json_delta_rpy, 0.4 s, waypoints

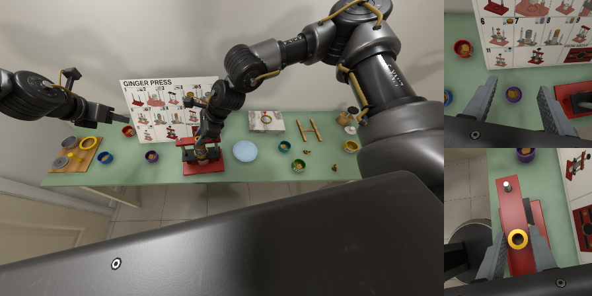R 444 3 201, 5 49 -87, 100 -9 0, 30. L 529 256 278, 48 -22 -85, -42 -91 0, 53. Base. Camera 117 -14 649, 51 -11 -85, -21 -98 0

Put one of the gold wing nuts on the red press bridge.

{"right": {"position": {"x": -1.2, "y": 0.1, "z": 9.3}, "rotation": {"roll": -0.1, "pitch": 0.0, "yaw": 0.0}, "grip": 0.39}, "left": {"position": {"x": -0.9, "y": 0.4, "z": -0.4}, "rotation": {"roll": 0.0, "pitch": 0.2, "yaw": 0.1}}, "base": {"forward": -0.1, "left": 0.0, "turn_left": 0.0}}
